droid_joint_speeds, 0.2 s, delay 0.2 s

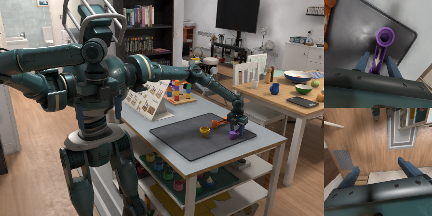R joints 130 39 -106 93 -59 98 -128, 443 -187 431, 0 0 -100, 0 100 0, 110. L joints 50 81 -91 46 106 -53 -118, 268 759 27, -4 17 -98, 99 17 -1, 49. Torso joints 473. Base. Camera 1152 -512 779, -73 57 -38, 62 79 1

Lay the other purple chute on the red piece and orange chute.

[0.00, 0.00, 0.00, 0.00, 0.00, 0.00, 0.00, 0.00, 0.00, 0.00, 0.00, 0.00, 0.00, 0.00, 0.00, 0.88, 0.000, 0.000, 0.000, 0.00]
